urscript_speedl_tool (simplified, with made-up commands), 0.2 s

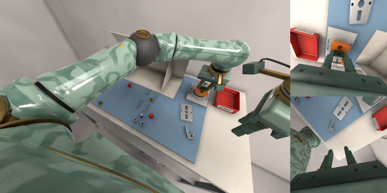R 262 256 98, 0 100 0, 78 0 62, 36. L 305 363 347, 13 97 21, -87 1 50, 31. Base. Head 30 52. Camera 465, 0 79 62, 100 0 0

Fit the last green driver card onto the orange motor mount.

right: speedl(in_tool([0.000, 0.000, 0.000, 0.00, 0.00, 0.00]), a=5)
right: rq_move(173)
left: speedl(in_tool([0.002, -0.001, 0.000, 0.00, 0.02, 0.02]), a=5)
left: rq_move(207)
set_base([0.000, 0.000, 0.00])
set_head([0.00, 0.00])
